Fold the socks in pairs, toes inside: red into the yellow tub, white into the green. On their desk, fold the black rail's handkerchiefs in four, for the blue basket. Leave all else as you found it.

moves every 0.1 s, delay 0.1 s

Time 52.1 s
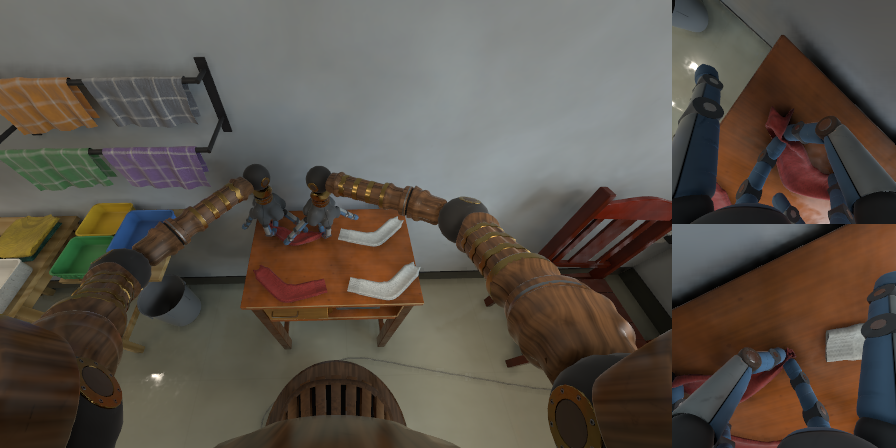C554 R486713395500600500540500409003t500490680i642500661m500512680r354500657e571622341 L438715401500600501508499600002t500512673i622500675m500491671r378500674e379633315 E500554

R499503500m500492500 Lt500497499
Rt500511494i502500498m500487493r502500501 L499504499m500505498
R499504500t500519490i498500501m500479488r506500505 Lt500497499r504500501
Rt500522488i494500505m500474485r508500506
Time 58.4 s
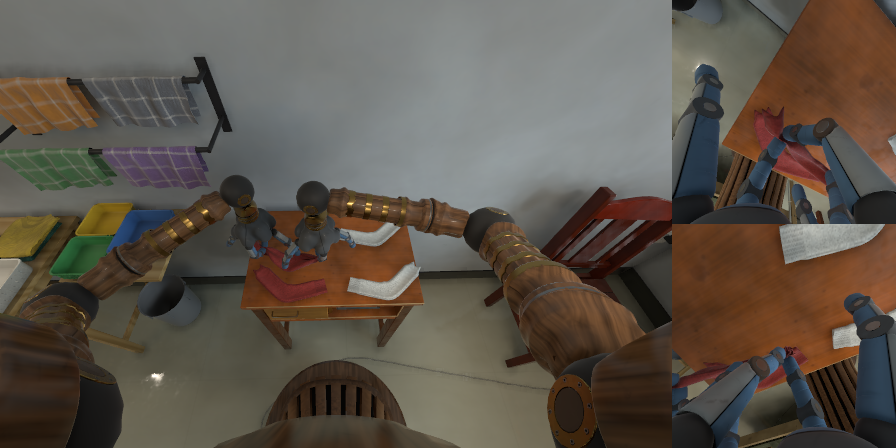C554 R485690356500600501532501405000t500490683i615500677m500509683r385500677e586626336 L437692364500600501515499599001t500511675i622500675m500491673r384500677e360631294 E500555

R497499478 L497500480
R497500479500501500500 L497499481500501500500
R497500479 L497500481
R497500479499501499500 L498501482499501500500
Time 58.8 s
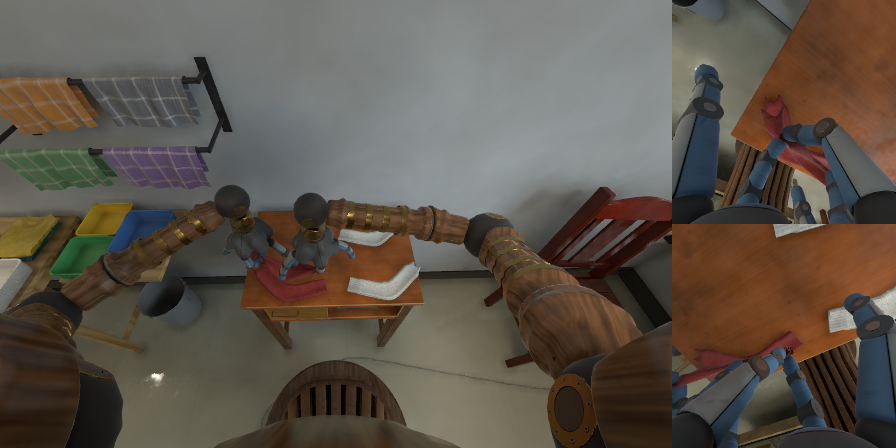C554 R484689345500600501531501405000t500490683i615500677m500509683r385500677e586629334 L437691355500600501517499599001t500511675i622500675m500491673r384500677e356630289 E500554

R496501481 L497501483
R496501482499501500500e501502498 L497501484499501499500
R497501483e503494504 L497501484
R497501483e503488508 L497501485
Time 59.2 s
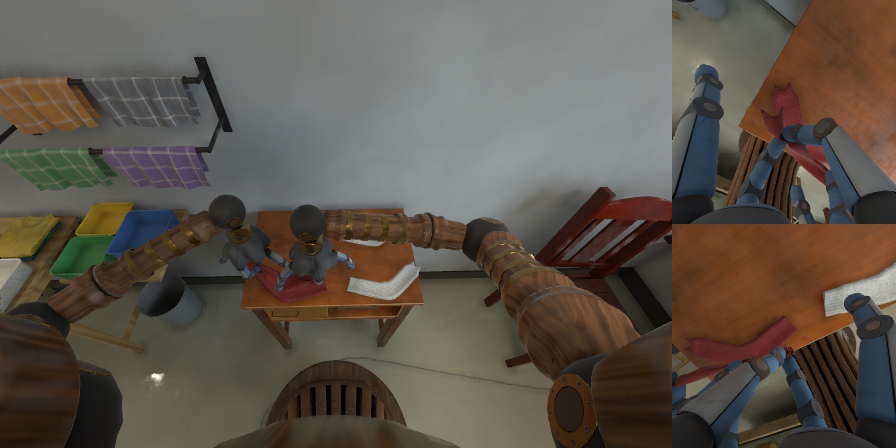C554 R483689336500600500530500405000t500490683i615500677m500509683r385500677e585631333 L436691347500600500519499598001t500511675i622500675m500491673r384500677e353630283 E500554

R497501486500501500500e502492505 L498501487500501500500
R498501491 L498502492
L499502498499500500500
hold
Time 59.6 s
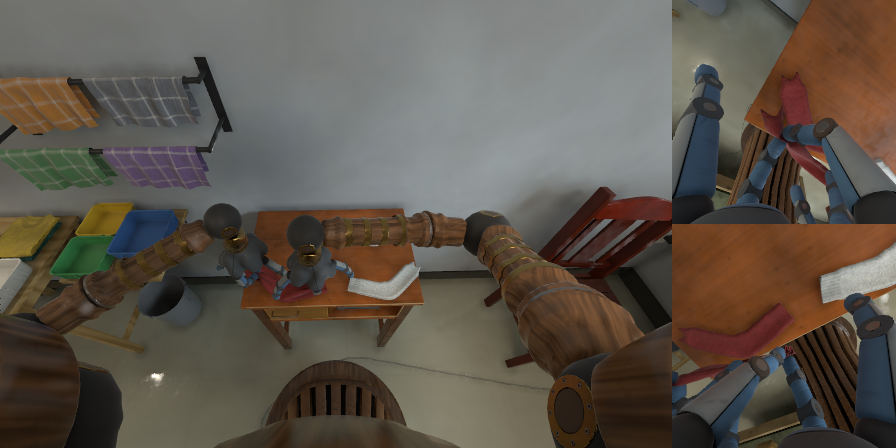C554 R482688330500600501529501404000t500490683i615500677m500509683r385500677e585628335 L435691341501600501520499598001t500511675i622500675m500491673r384500677e351630279 E500554

hold
hold
hold
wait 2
L499502502
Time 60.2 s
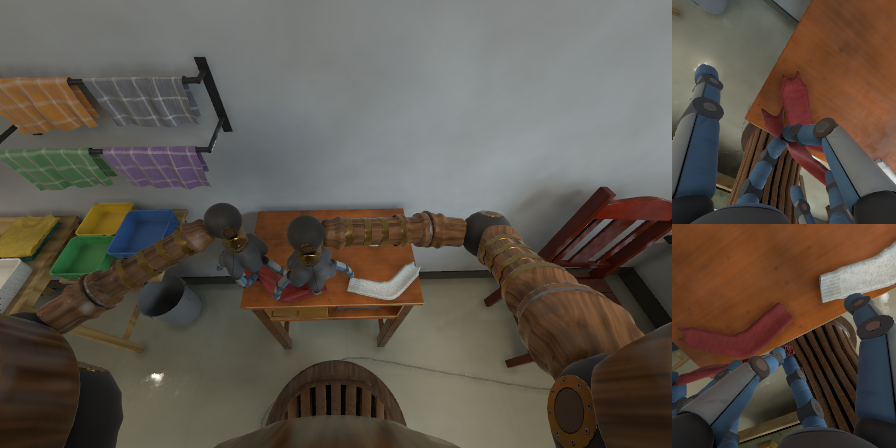C554 R482688330500600500529500404000t500490683i615500677m500509683r385500677e585628335 L435691341501600500519500598001t500511675i622500675m500491673r384500677e351630279 E500554

hold
L499501501
hold
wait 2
R499505501 L499505501
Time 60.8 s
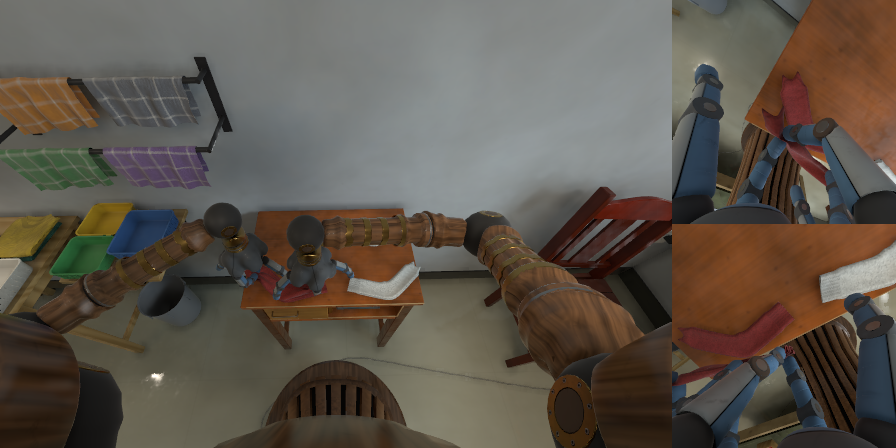C554 R482688330500600500529500404000t500490683i615500677m500509683r385500677e585628335 L435691341501600500519500598001t500511675i622500675m500491673r384500677e351630279 E500554

R499509502 L499509501
R499511502 L499511502e504506500
R499511502 L499512502
R499512502 L499512502
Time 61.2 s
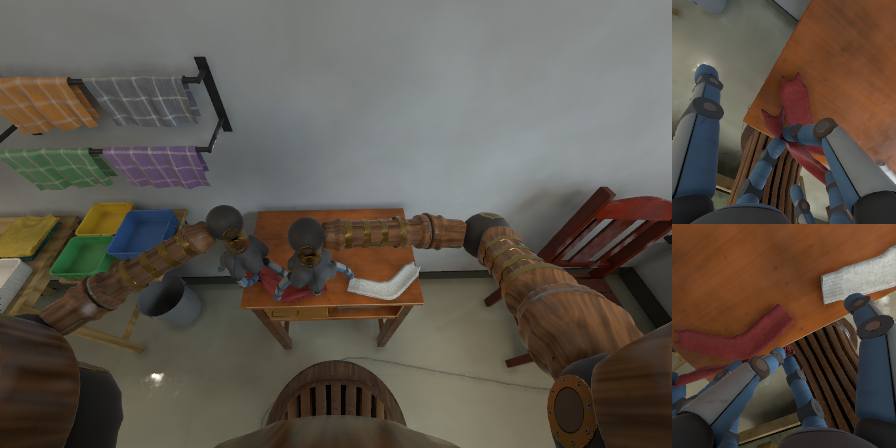C554 R482692330500600500529500404000t500490683i615500677m500509683r385500677e585628335 L435694341501600500519500598001t500511675i622500675m500491673r384500677e352631278 E500554

R499512503 L499511503
R500512504 L499512504501501501500
R500511504 L500512504
R500511505 L500512505500500500500
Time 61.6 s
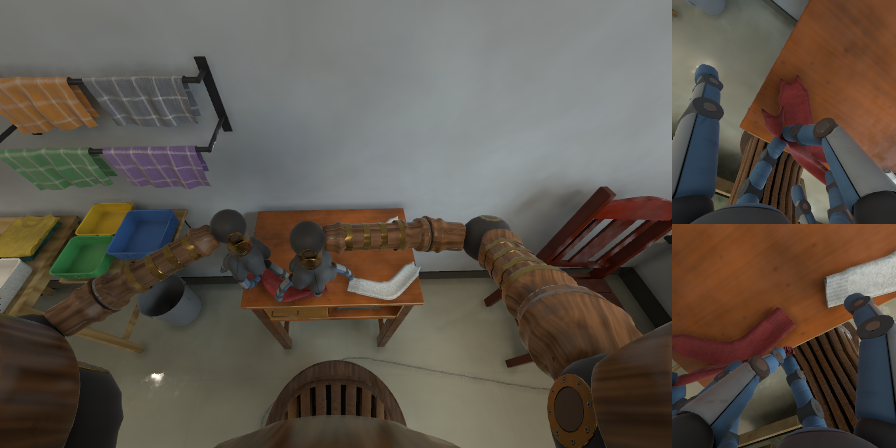C554 R483696332500600500529500404000t500490683i615500677m500509683r385500677e585630334 L435698342500600501520500598001t500511675i622500675m500491673r384500677e352632278 E500554

R500511507 L500511507
R501511510 L501510509
R502510511 L502510511
R501510510 L501511510
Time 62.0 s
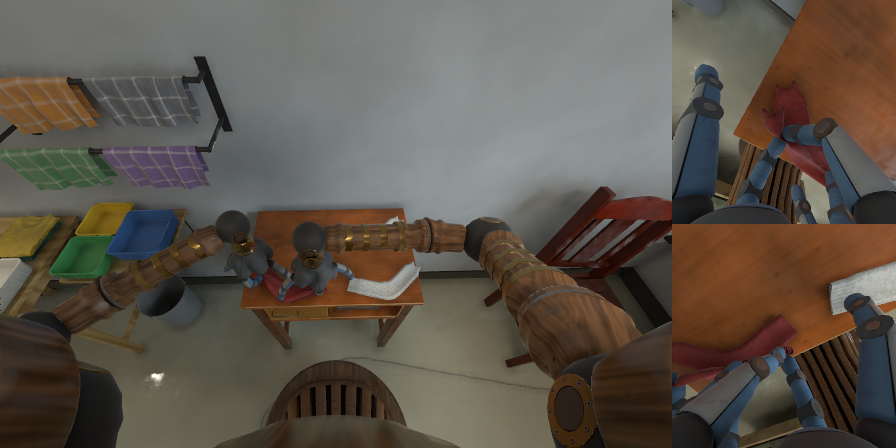C554 R483701335500600500529500404000t500490683i615500677m500509683r385500677e586630333 L436703345500600500520500598001t500511675i622500675m500491673r384500677e354633280 E500555

R501510509 L501511509e507506505
R501510508 L501510507e507506504
R501510507 L500510506e506504504
R500511506 L500510506
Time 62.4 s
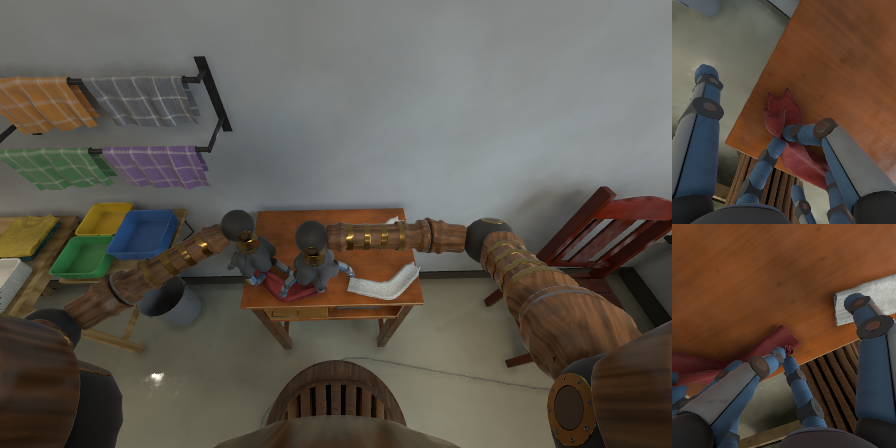C554 R484705338500600500529500404000t500490683i615500677m500509683r385500677e586631332 L437707349500600500520500598001t500511675i622500675m500491673r384500677e356635282 E500555

R500511505 L500510506
R500510504 L500510505
R500508504 L500509504
R499505503
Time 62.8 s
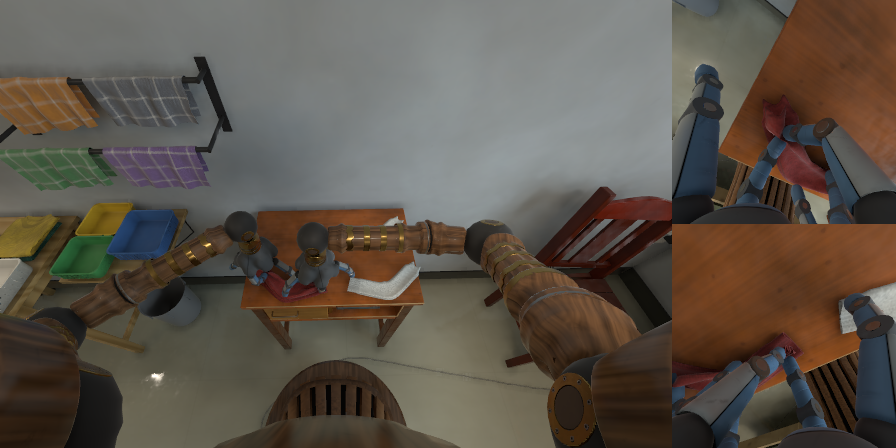C554 R485709340500600500529500404000t500490683i615500677m500509683r385500677e587631332 L437711351500600500520500598001t500511675i622500675m500491673r384500677e358636283 E500554

hold
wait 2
Rt500521489i501500500m500476485r499500500 L499502501i507500495r499500500
Rt500506495i510500496m500490492r491500496 Lt500505501i508500495m500496501r491500496
Rt500486498i522500488m500516499r480500489 Lt500519503i515500490m500480504r480500489
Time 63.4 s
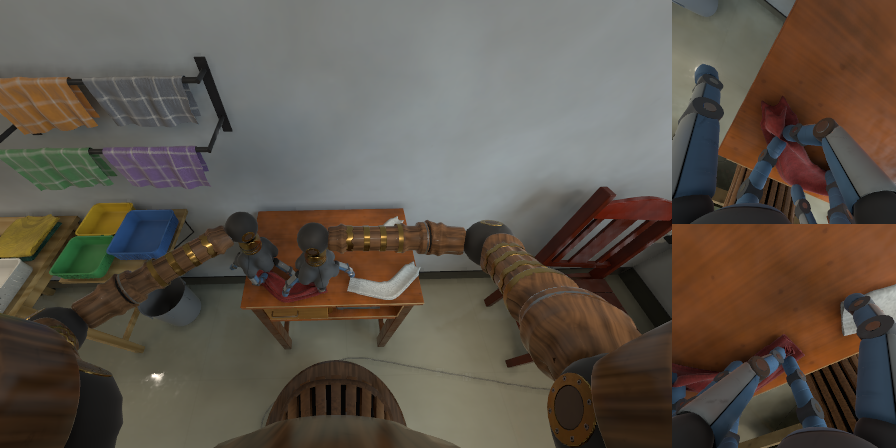C554 R485709340500600500529500404000t500490683i615500677m500510683r384500677e587632331 L437711351500600500520500598001t500511675i622500675m500491673r384500677e358636283 E500554

Rt500472497i522500486m500528497r477500486 Lt500523504i522500483m500470506r478500486
Rt500473498i519500486m500529500r481500487 Lt500522503i518500486m500474505r480500486
Rt500482499i513500490m500522498r487500490 Lr487500490
Rt500493499i507500494m500510499r492500494 Li507500494r492500494
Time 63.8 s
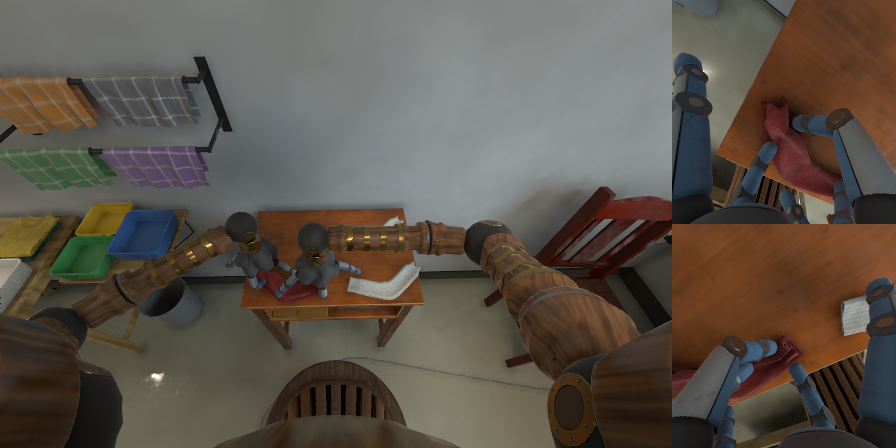C554 R485709340500600500529500404043t500467680i638500664m500530680r362500664e587632331 L437711351500600500520500598048t500534678i638500664m500466678r362500664e358636283 E500554

Rt500497499i504500497m500503499 Lt500502500
Ri501500499 Li505500496
Li504500496
Li503500497
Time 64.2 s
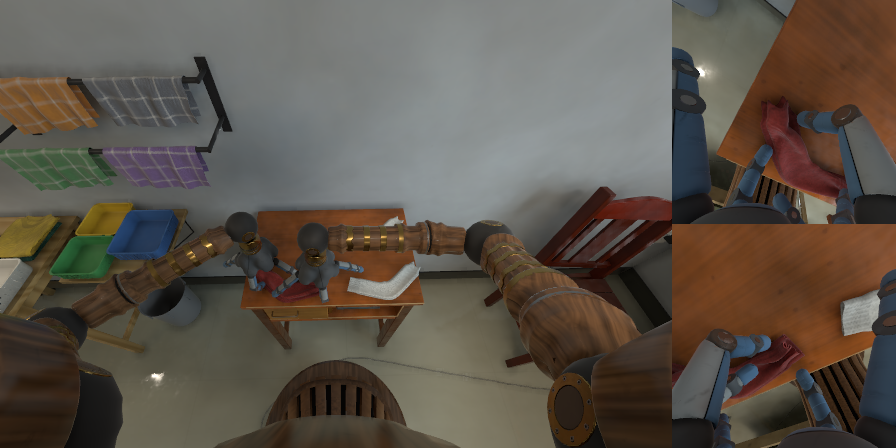C554 R485709340500600500529500404060t500460679i646500657m500540679r354500657e587632331 L437711351500600500520500598059t500539679i643500660m500461679r355500658e358636283 E500554

hold
hold
hold
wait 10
R500491500 L499493501499503499500t500501500m500499500
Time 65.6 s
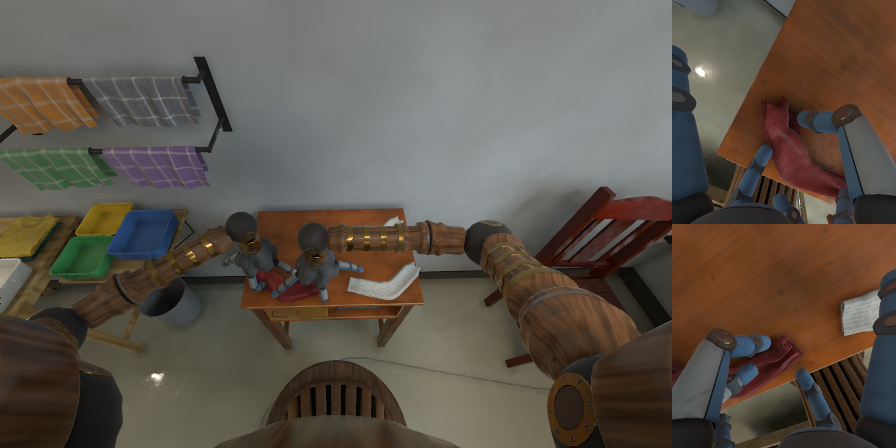C554 R485709340500600500529500404060t500460679i646500657m500540679r354500657e587632331 L437711351500600500520500598059t500539679i646500657m500461679r355500659e358636283 E500554

R500481501 L499485501499506498500
R500478501 L498482502499507497500m500499500
R500480500499500499500 L497484503499507497500
R501485501 L497490503498507495500e497495501
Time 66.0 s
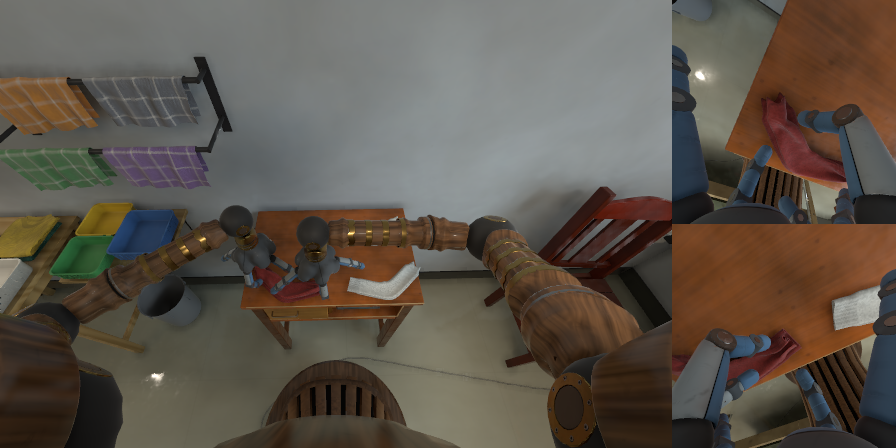C554 R485701340500600500529500404060t500460679i646500657m500540679r354500657e587629333 L437705351503600499528500596061t500540679i646500657m500460679r355500659e355633284 E500554

R502490501 L496497503497508494500
R505494501 L495501504496508493500
R508496502 L494501505495508492500
R511497502 L494502506495507491500
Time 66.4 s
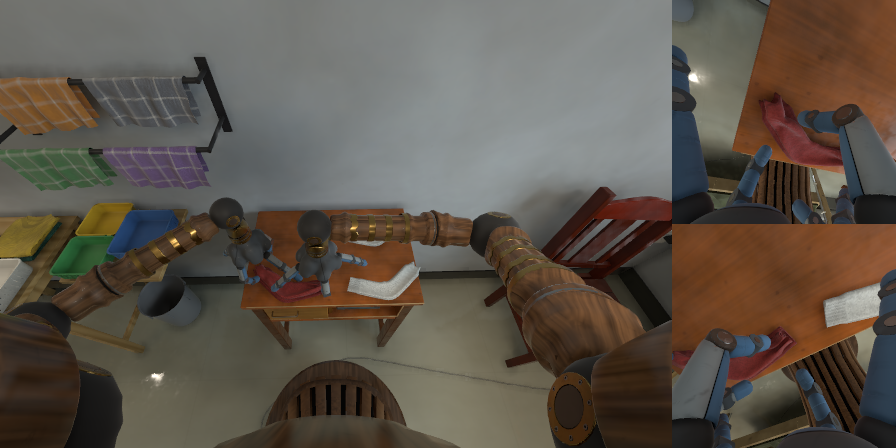C554 R487697340500600500529500404060t500460679i646500657m500540679r354500657e589627334 L436703352512599494540501592061t500540679i646500657m500460679r355500659e353630284 E500554

R514497502 L493503506495507490500
R516497502 L492504505495508490500
R517498502 L492504505495508491500
R518499502 L493504505495508491500
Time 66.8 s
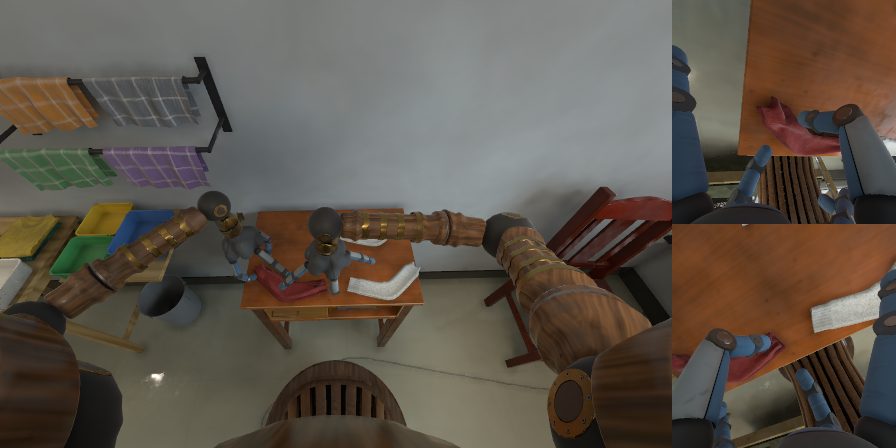C554 R494695341500600500529500404060t500460679i646500657m500540679r354500657e595626333 L434703354524596484551502586061t500540679i646500657m500460679r355500659e352629284 E500554

R519499502 L495504505496508491500
R520499502 L496504503496506492500
R520499502 L497505502496504494500
R520499502 L498506502496502495500
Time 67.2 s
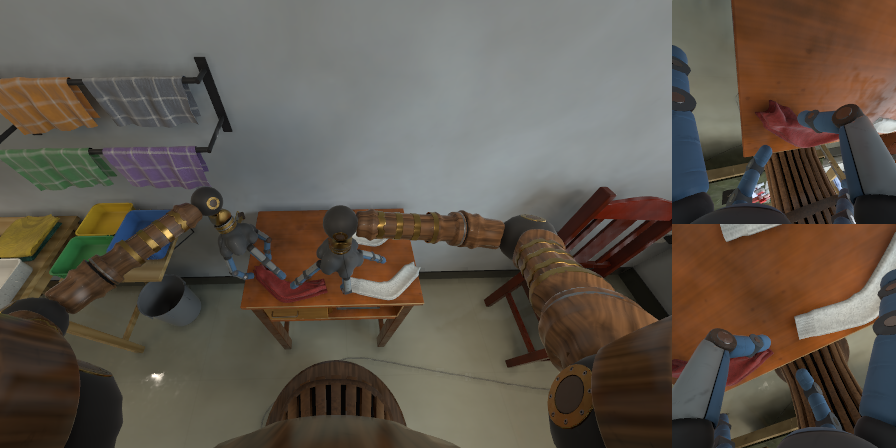C554 R503694341500600500529500404060t500460679i646500657m500540679r354500657e603624330 L432704355534591475560500580061t500540679i646500657m500460679r355500659e353629285 E500554

R521500502 L499507501497500495500
R523500503 L499508501497500496500
R523500503 L498509501497500497500
R522500502 L498509501498500497500
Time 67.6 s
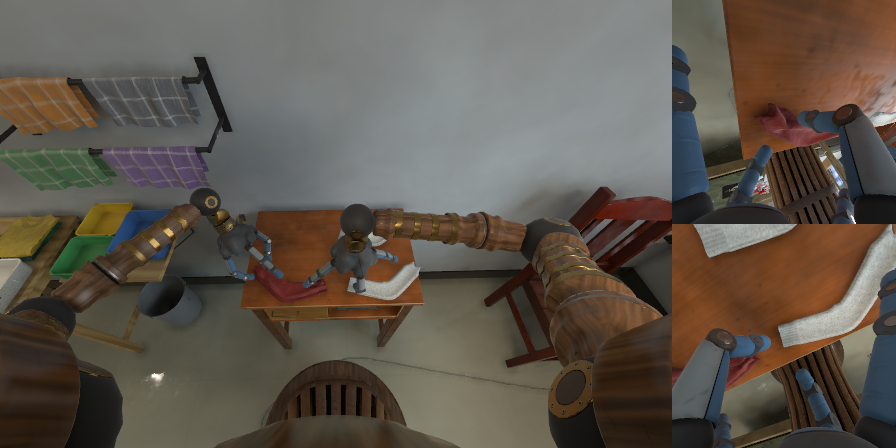C554 R513693341500600500529500404060t500460679i646500657m500540679r354500657e612622326 L432706355539587470561500579061t500540679i646500657m500460679r355500659e354630286 E500555

R519501502 L498508501498500497500e505507500
R511501502 L499505501
R503501501
hold
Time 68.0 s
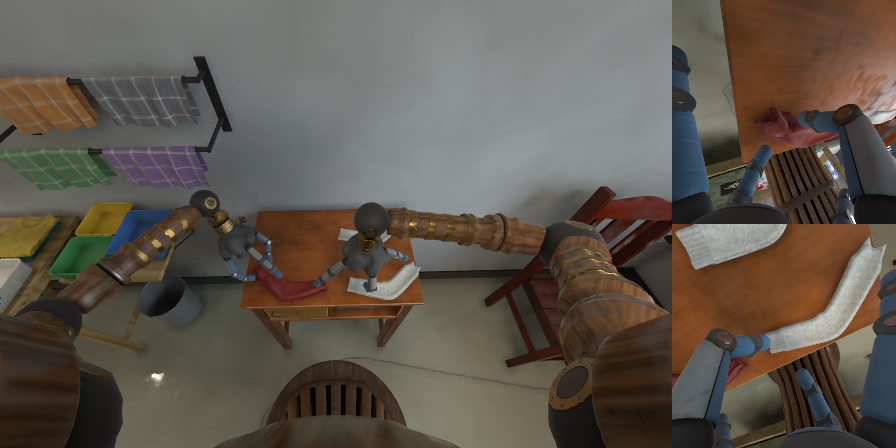C554 R519693342500600500529500404060t500460679i646500657m500540679r354500657e619619322 L432708355542585468561500580061t500540679i646500657m500460679r355500659e356632286 E500555

hold
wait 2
R499501502
hold
hold
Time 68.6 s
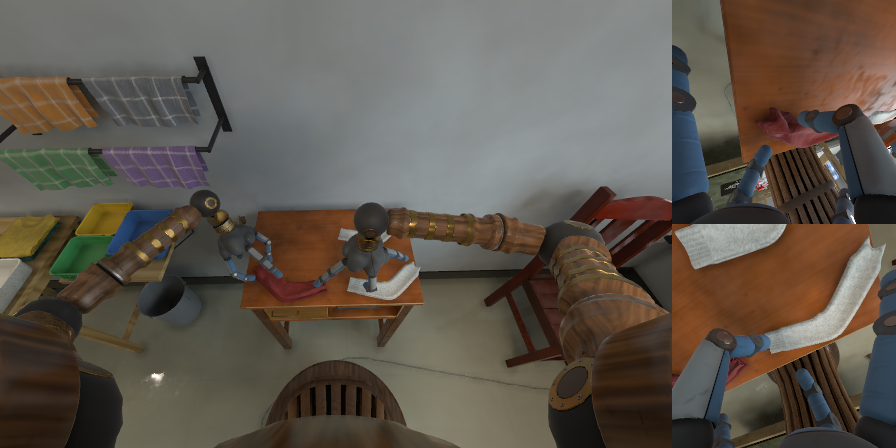C554 R519693342500600500529500404060t500460679i646500657m500540679r354500657e619619322 L432708355542585468561500580061t500540679i646500657m500460679r355500659e356632286 E500554

hold
L499504501
L499507501
L499508501
L499508501
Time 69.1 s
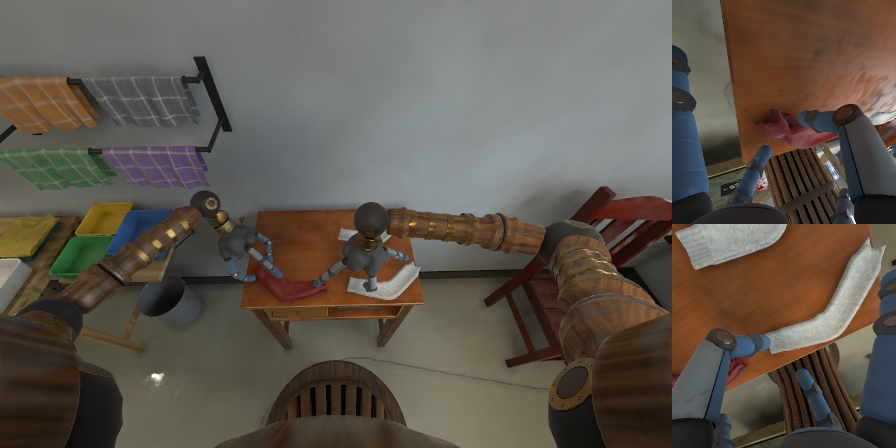C554 R519693342500600500529500404060t500460679i646500657m500540679r354500657e619619322 L432709355542585468561500579061t500540679i646500657m500460679r355500659e356632286 E500554

L499509501
L499509501
L499508501
L499507500
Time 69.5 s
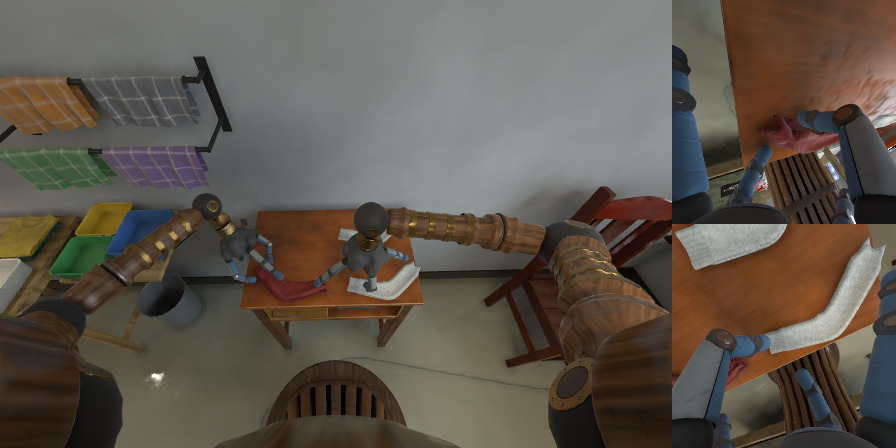C554 R519693342500600500529500404060t500460679i646500657m500540679r354500657e619619322 L432712355542585468561500580061t500540679i646500657m500460679r355500659e357633286 E500554

L499505500
hold
Lm501499500
hold
Lt500498500m501502500
L499504501t500496500m501504500
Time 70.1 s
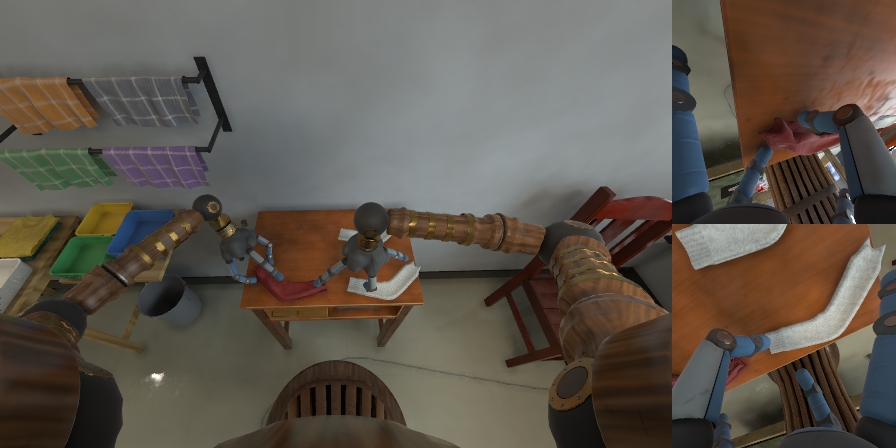C554 R519693342500600500529500404060t500460679i646500657m500540679r354500657e619619322 L432713355542585468561500579061t500540678i646500657m499460678r355500659e357634286 E500554

hold
Lt500496500m501504500
L498503500t500496500m501504500
Lt500495500m501504500
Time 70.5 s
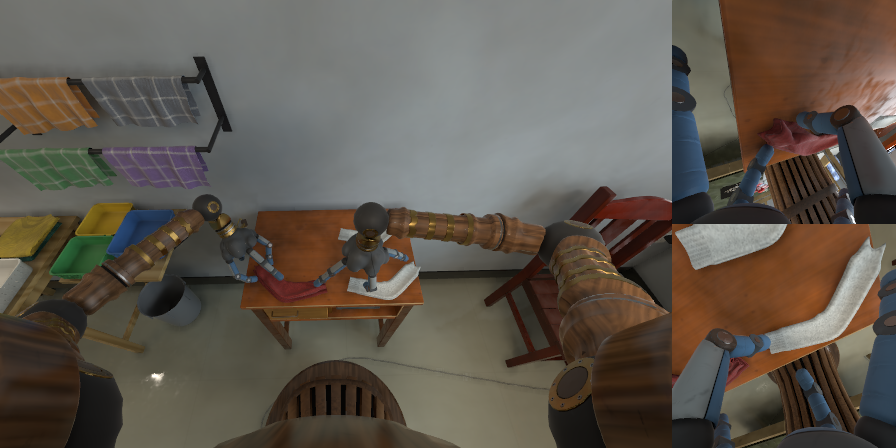C554 R519693342500600500529500404060t500460679i646500657m500540679r354500657e619619322 L432713355543585468561499579055t500538679i646500657m499463679r355500659e357634286 E500554

Lt500495500m501504500
Lt500495500m501504500
Lt500495500m500504500
Lt500495500m500504500
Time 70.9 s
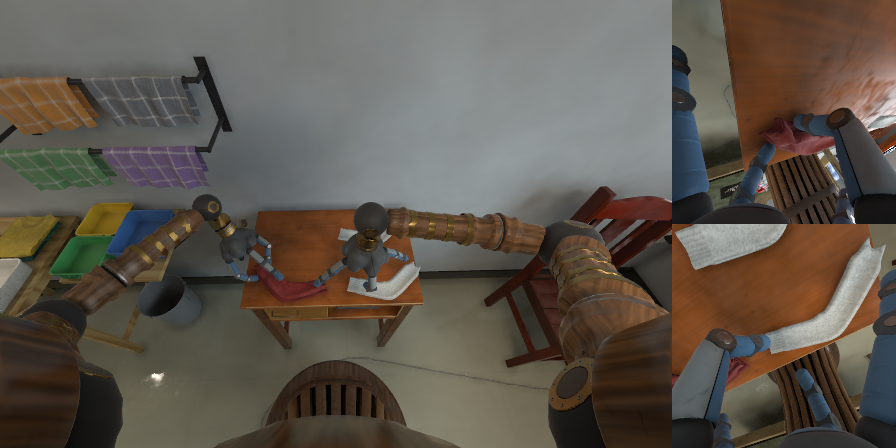C554 R519693342500600500529500404060t500460679i646500657m500540679r354500657e619619322 L432713355543585468561499580045t500532679i646500657m500468679r355500659e357634286 E500554

Lt500495500m500505500
Lt500495500m500505500
Lt500494500m500505500
Lt500494500m500505500
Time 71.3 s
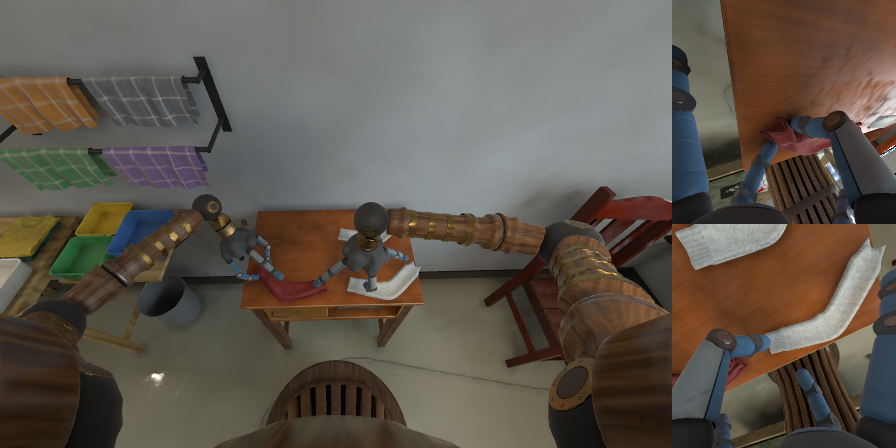C554 R519693342500600500529500404060t500460679i646500657m500540679r354500657e619619322 L432713355543585468561499580035t500527679i646500657m500473679r355500659e357634286 E500554

Lt500494500m500505500
L498503500t500494500m500505500
Lt500494499m500505500
Lt500494499m500505500
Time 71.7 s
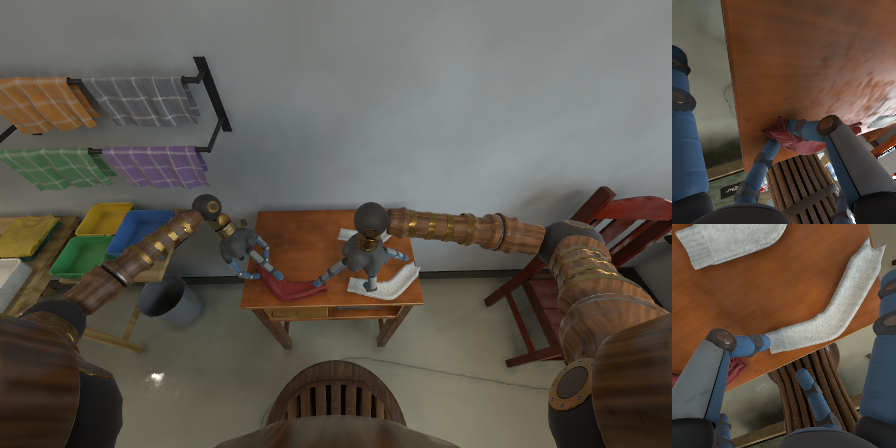C554 R519693342500600500529500404060t500460679i646500657m500540679r354500657e619619322 L432713355543585468561499580023t500521680i646500657m500478679r355500659e357634286 E500554

Lt500494500m500506500
Lt500495500m501506500
Lt500495500m501506500
Lt500494499m501506499
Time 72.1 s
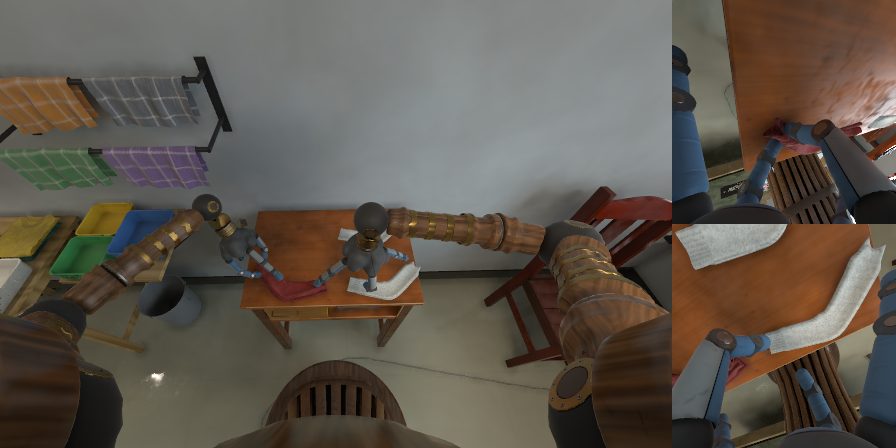C554 R519693342500600500529500404060t500460679i646500657m500540679r354500657e619619322 L432713355542585468561500580010t500514679i646500657m499485680r355500659e357633286 E500554

Lt500495500m501506500
Lt500495500m501506499
Lt500495500m501507500
Lt500493499m501509500
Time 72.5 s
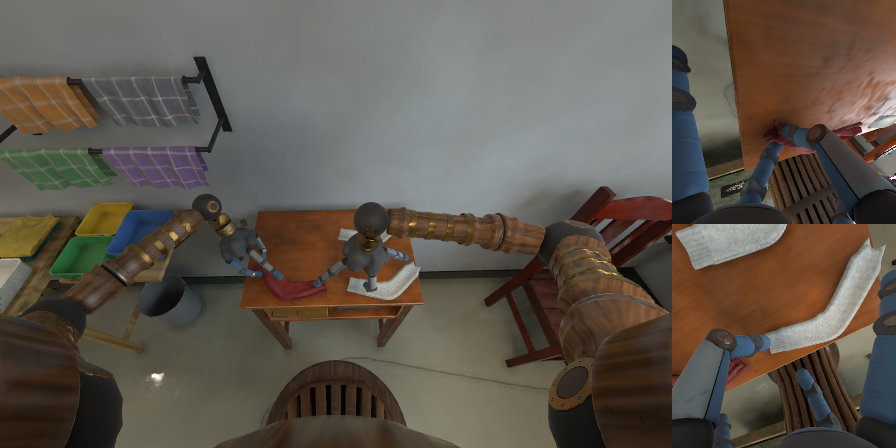C554 R519693342500600500529500404060t500460679i646500657m500540679r354500657e619619322 L432713355542585468561500580002t500510680i646500657m499488681r355500659e357633287 E500554

Lt500494498m501508498
L500504501t500489494i496500503m501514492r501500501
L500504501t500483491i493500506m501521489r506500505
L499503501t500482490i492500506m501523488r509500508
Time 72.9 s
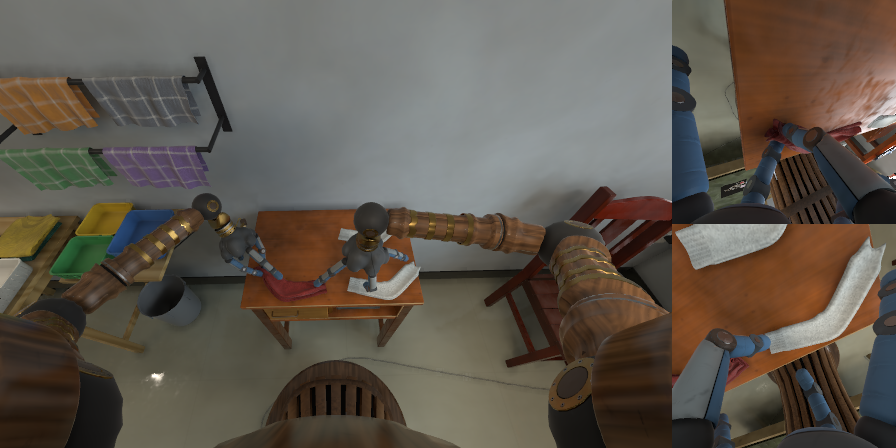C554 R519693342500600500529500404060t500460679i646500657m500540679r354500657e619619322 L432712356542585468561500579001t500510682i644500659m499490682r356500659e357633287 E500555

Li492500506r509500507
Li492500506r508500506
Li492500505r506500505
Li492500505r503500502
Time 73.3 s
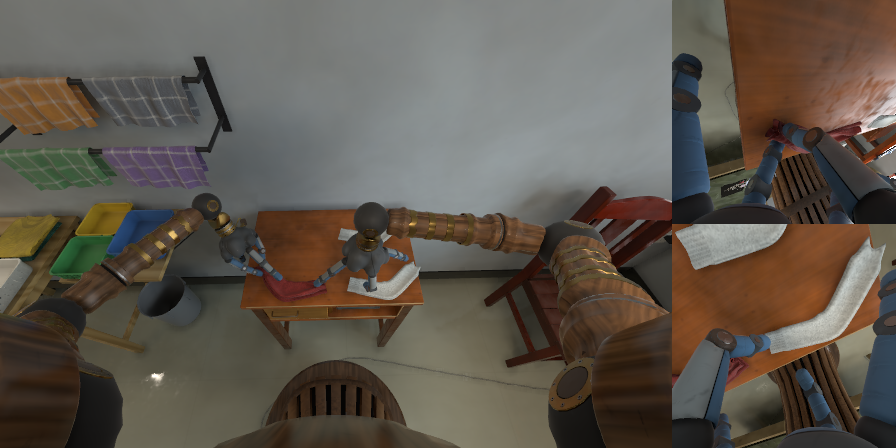C554 R519693342500600500529500404060t500460679i646500657m500540679r354500657e619619322 L431712356542585468561500579000t500511682i634500666m499491683r369500670e357633287 E500554

Li492500505
Li492500505r502500501
Li492500504r502500501
Li491500504r503500502
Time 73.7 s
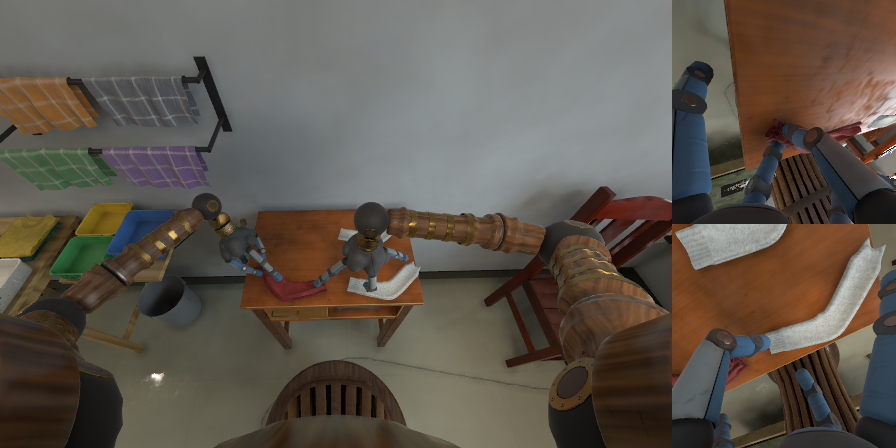C554 R519693342500600500529500404060t500460679i646500657m500540679r354500657e619619322 L431712356542585468561500579000t500511682i625500672m499491683r372500671e357633287 E500554

Li492500504r504500502
L499502501
L500499500502500502500r502500501
L500494500504499504500r503500501
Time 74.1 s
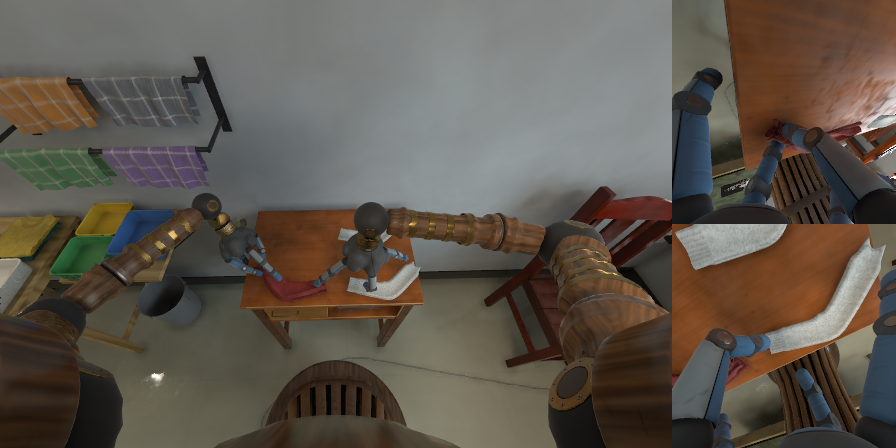C554 R519693342500600500529500404060t500460679i646500657m500540679r354500657e619619322 L431712355542585468561500579000t500511682i616500677m499491683r376500674e357633287 E500555

L501491499505499506500t500484491m501520489r503500502
L501490499505500506500t500487493m501515492
L502490499505500507500t500488494i503500499m501513493r502500500
L502490499505500507500i505500498r498500498
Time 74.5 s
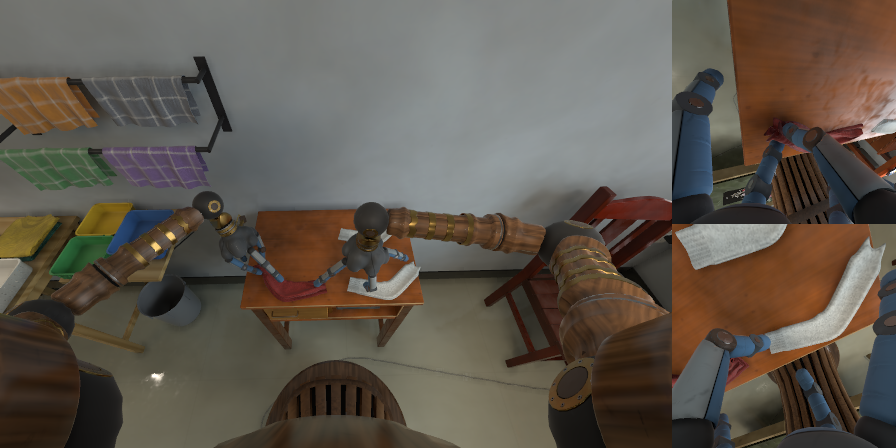C554 R519693342500600500529500404060t500460679i646500657m500540679r354500657e619619322 L432708355534591475560500580001t500511682i616500677m499491683r379500675e354630285 E500555

L503490498505500507500i505500498m501514493
L503491498506500507500i504500498r498500499
L504491497506500508500i503500498r499500500
L506491496506500508500
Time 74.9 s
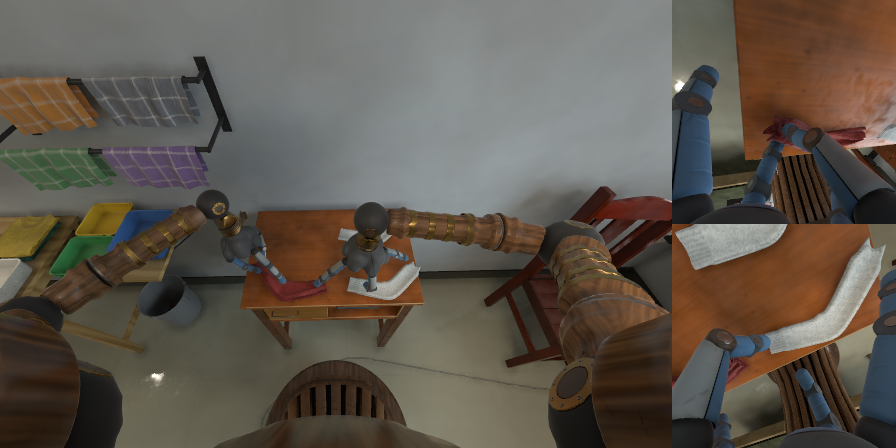C554 R519693342500600500529500404060t500460679i646500657m500540679r354500657e619619322 L433703354523596484560499580001t500511682i621500675m499490683r377500674e351627285 E500554

L507491496506501508500t500487493m501515492r501500500
L507492495506500508500t500486492i497500501m501517491r503500501e502497508
L507493495505500508500t500487493i496500502m501515492r504500502e504499509
L508494494504500507500i498500501m501514493r502500501
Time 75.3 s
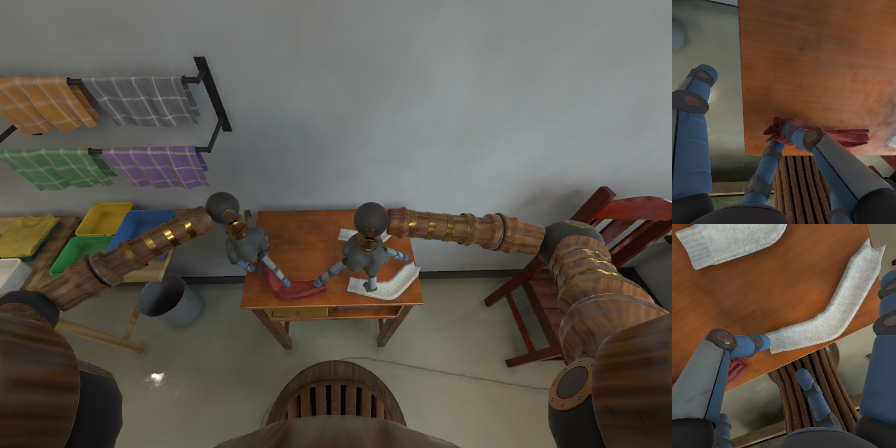C554 R519693342500600500529500404060t500460679i646500657m500540679r354500657e619619322 L436699352511599493560499580001t500511682i621500674m499490683r379500674e350624287 E500554

L508495494504500506500i499500501m501516492r502500501
L509496493504500506500m501514493r500499500
L510496493504500505500t500488494i501500500r499500500
L510497493503501505500t500487493m501515492
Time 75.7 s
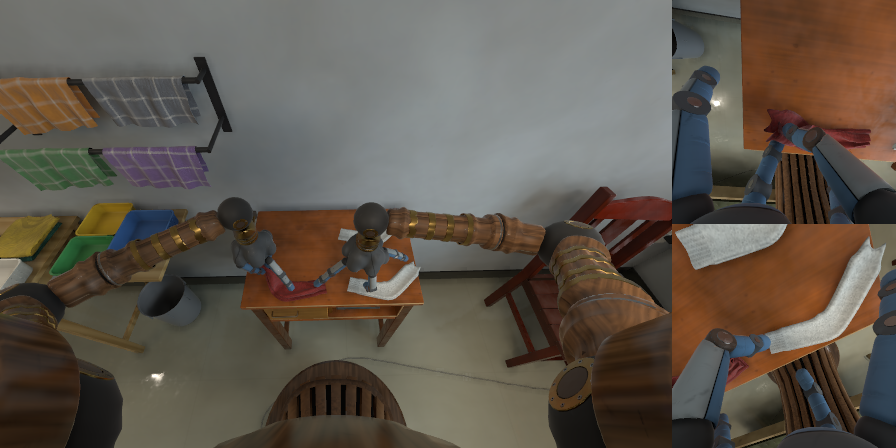C554 R519693342500600500529500404060t500460679i646500657m500540679r354500657e619619322 L440696349501600500560500580001t500511682i619500675m499490683r381500675e352624291 E500555

L509498493503500505500t500488494i499500500m501514493r501500500
L508498494503500504500i501500499r499500499
L505499497
Li503500499r497500498
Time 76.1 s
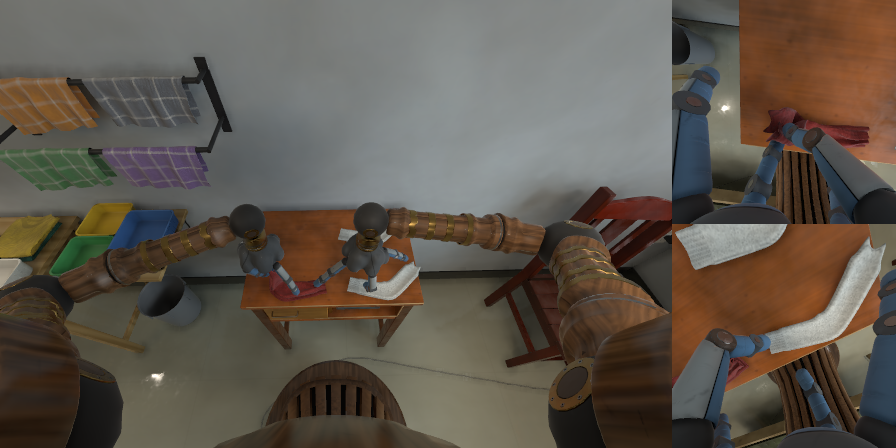C554 R519693342500600500529500404060t500460679i646500657m500540679r354500657e619619322 L444695346495600504560500580001t500510682i620500675m499490683r380500675e354624295 E500554

L499502501
Li502500499r498500499
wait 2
L503503498501500501500
L507504495502500502500
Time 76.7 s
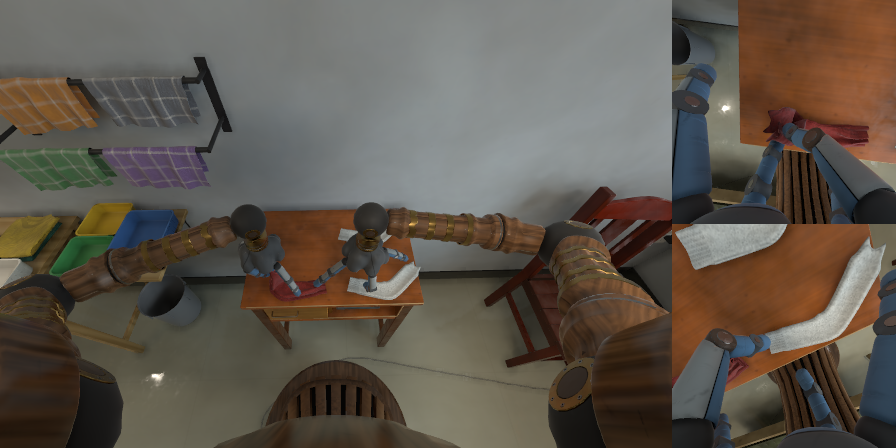C554 R519693342500600500529500404060t500460679i646500657m500540679r354500657e619619322 L444695346494600504560500580001t500510682i623500673m499490683r377500673e354624295 E500555

L509504494502500503500
L509505493502500503500
L509506493503500503500
L509507493503500504500e511499518
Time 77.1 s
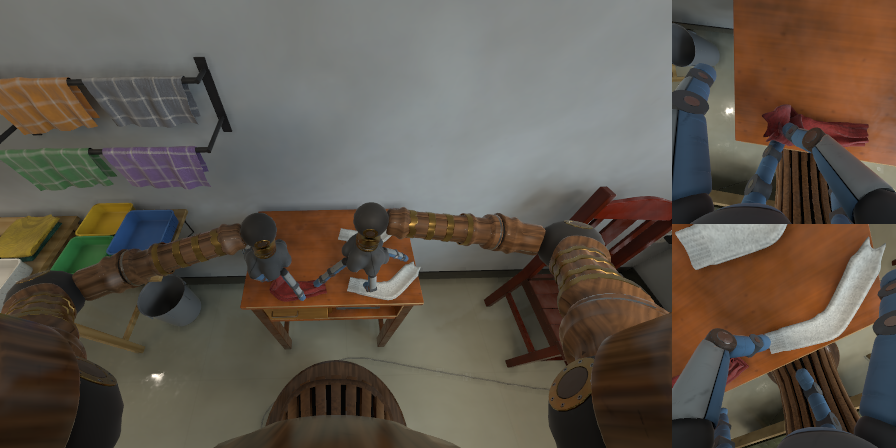C554 R519693342500600500529500404060t500460679i646500657m500540679r354500657e619619322 L448696343490599508560500580001t500510682i623500673m499490683r377500673e357625298 E500554

L509508493502500504500e511495522
L509509494501500503500m501515493e512496521
L509509494501500502500i499500501m501514493r501500501
L508510494501500501500
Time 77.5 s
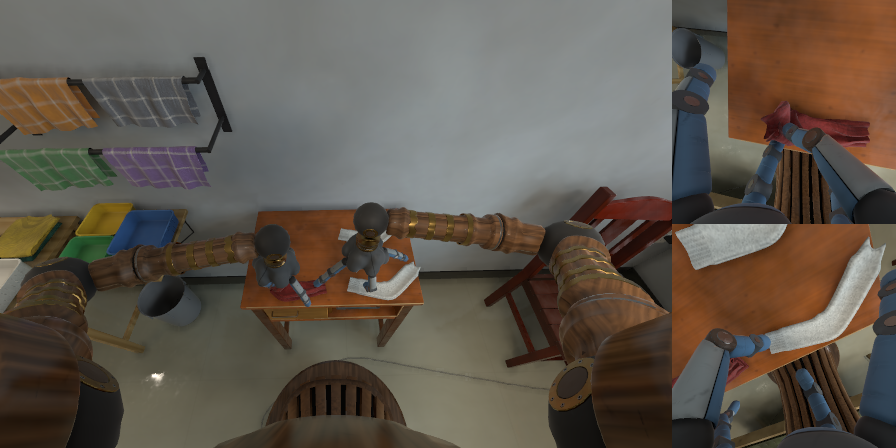C554 R519693342500600500529500404060t500460679i646500657m500540679r354500657e619619322 L452699340485598511560500580001t500511682i623500673m499490683r377500673e361624305 E500554

L507511494501500501500i500500501r500500501e511503510
L506511495501500501500i501500500r499500500e511499514
L505510497501500501500e511497516
L504510497501500501500i502500498r498500498e510497515
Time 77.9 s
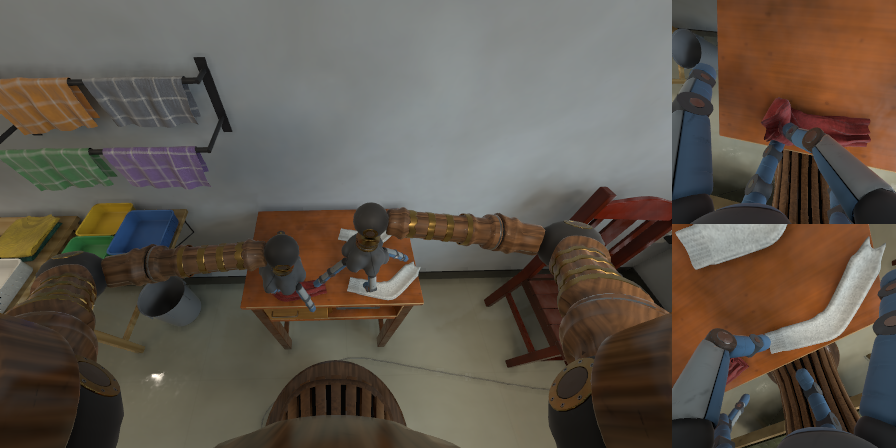C554 R519693342500600500529500404060t500460679i646500657m500540679r354500657e619619322 L456703337483598513560500580001t500511682i624500674m499490683r376500674e364625309 E500554

L502506499e508498510
Li501500499r499500499
Li499500500r501500500
hold
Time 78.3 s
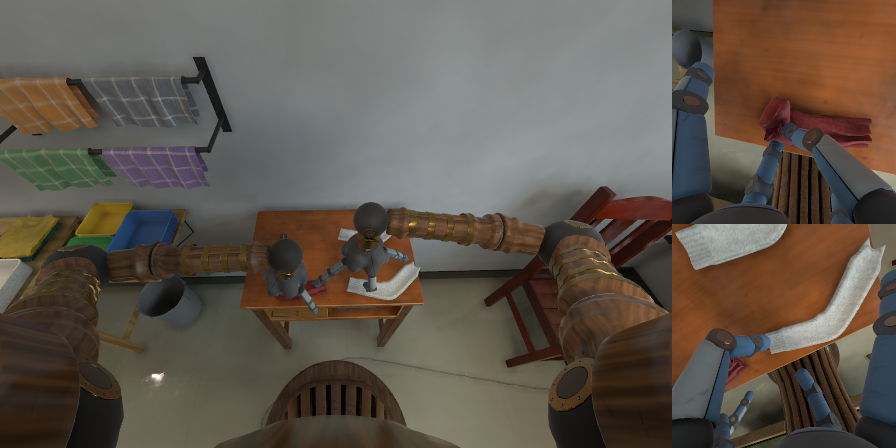C554 R519693342500600500529500404060t500460679i646500657m500540679r354500657e619619322 L456705336482597514560500580001t500511682i625500672m499490683r375500672e366623312 E500554

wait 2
Lt500494496i504500498m501508496r496500498
Lt500511499i512500493m501490498r488500493
Lt500525498i516500490m501475498r484500490
Lt500527498i516500489m500471499r484500489
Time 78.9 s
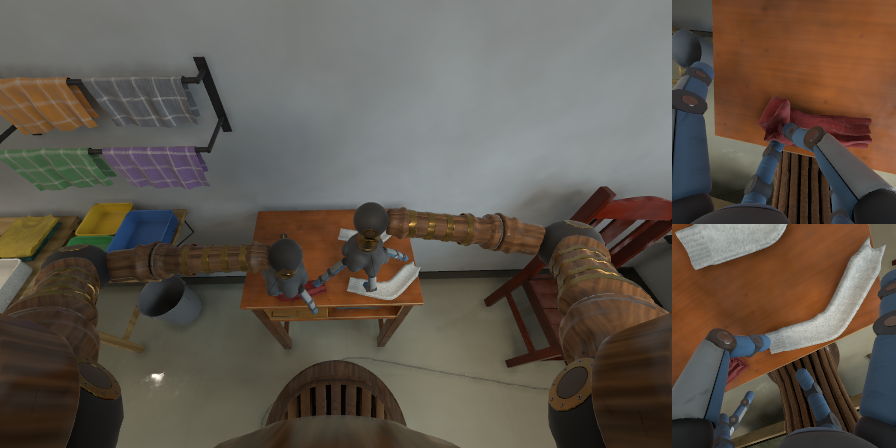C554 R519693342500600500529500404060t500460679i646500657m500540679r354500657e619619322 L456705336482597514560500580002t500512681i627500671m500490682r373500671e366623312 E500554

Li513500490m500475499r487500490
Lt500508498m500487498
Lt500503499
Li501500499r499500499
